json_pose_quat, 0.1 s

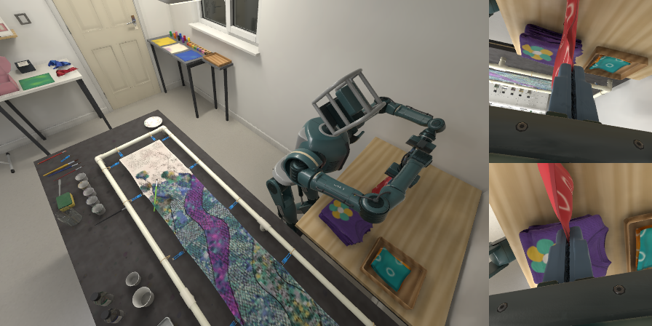R 380 60 1064, 0 8 -100, 100 -2 0, 2. L 383 307 1063, -1 -66 -75, 100 -1 0, 2. Base. Camera 248 -818 1830, -44 47 -76, 70 71 3
{"right": {"position": [0.380, 0.060, 1.064], "rotation": [0.026, -0.712, -0.701, -0.029], "gripper": 0.002}, "left": {"position": [0.383, 0.307, 1.063], "rotation": [0.247, 0.665, 0.658, -0.252], "gripper": 0.002}, "base": [0.000, 0.000, 0.000]}

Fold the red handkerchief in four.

{"right": {"position": [0.399, 0.059, 1.057], "rotation": [0.026, -0.712, -0.701, -0.030], "gripper": 0.000}, "left": {"position": [0.401, 0.306, 1.056], "rotation": [0.251, 0.661, 0.661, -0.252], "gripper": 0.003}}
